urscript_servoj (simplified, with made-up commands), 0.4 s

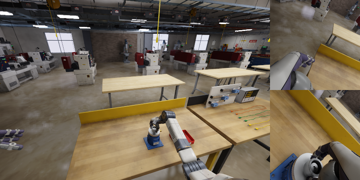R joints 20 32 21 74 34 -71 -21, 565 -556 1010, 0 0 -100, 99 -10 0, 36, tips 14 21 124, 25 72 126, 6 72 125, -10 40 61, -21 39 56. L joints 43 18 -3 107 48 -93 60, 612 144 1314, 9 -81 -58, -97 -20 14, 96, tips 15 12 123, 21 -106 124, 4 -106 125, -13 -107 122, -28 -104 102. Torso joints 896. Base. Camera 125 -53 1643, 75 -53 -40, -57 -82 0
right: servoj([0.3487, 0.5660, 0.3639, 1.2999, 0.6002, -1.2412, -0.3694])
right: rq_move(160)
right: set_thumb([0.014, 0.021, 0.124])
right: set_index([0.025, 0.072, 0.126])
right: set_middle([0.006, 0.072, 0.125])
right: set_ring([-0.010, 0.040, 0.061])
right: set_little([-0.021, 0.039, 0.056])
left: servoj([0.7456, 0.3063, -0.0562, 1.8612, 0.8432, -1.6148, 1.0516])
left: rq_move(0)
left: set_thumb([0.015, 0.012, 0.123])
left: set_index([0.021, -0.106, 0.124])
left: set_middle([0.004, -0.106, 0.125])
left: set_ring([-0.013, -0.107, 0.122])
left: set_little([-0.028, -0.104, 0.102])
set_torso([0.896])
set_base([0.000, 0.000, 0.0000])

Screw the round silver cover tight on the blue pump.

right: servoj([0.4206, 0.3469, 0.3743, 1.3924, -0.1640, -1.3473, 0.5070])
right: rq_move(199)
right: set_thumb([0.017, 0.043, 0.119])
right: set_index([0.023, 0.060, 0.123])
right: set_middle([0.006, 0.061, 0.122])
right: set_ring([-0.010, 0.041, 0.058])
right: set_little([-0.021, 0.039, 0.053])
left: servoj([0.7446, 0.3053, -0.0580, 1.8607, 0.8411, -1.6130, 1.0513])
set_torso([0.897])
set_base([0.000, 0.000, 0.0003])
